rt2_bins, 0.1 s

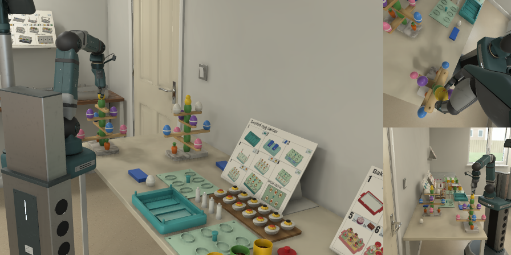R 492 196 309, 43 42 -80, -57 -56 -60, 23, tips 16 20 124, 15 71 125, 7 45 63. Base. Camera -1128 -1308 745, 83 49 -27, 52 -86 3

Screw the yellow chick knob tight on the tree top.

0 129 128 129 127 129 171 174 127 127 128 128 131 128 128 127 132 128 128 128
